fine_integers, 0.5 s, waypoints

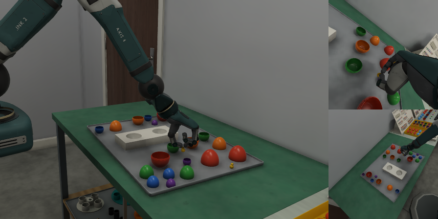R 539 -266 50, 0 0 -100, 86 -51 0, 0, tips 18 34 107, 19 53 108, 6 44 67. Base. Camera -111 -878 440, 65 71 -28, 75 -67 3
53911,-26581,5043,27299,15542,19,0,1774,3443,10664,1934,5257,10797,646,4419,6698,0,0,0

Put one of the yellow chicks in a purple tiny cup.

53212,-29265,4314,27628,14941,20,56,1853,3749,10482,1992,4902,10595,647,4462,6650,1,0,1
